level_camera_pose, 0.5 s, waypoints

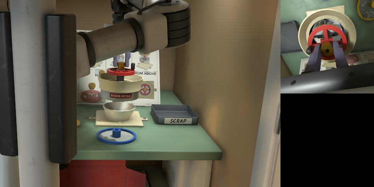R -51 171 1055, 0 100 0, -98 0 -20, 26. Base. Camera 1221, 1 25 97, 100 -6 0
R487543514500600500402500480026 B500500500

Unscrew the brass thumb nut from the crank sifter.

R487543514500600500476500403000
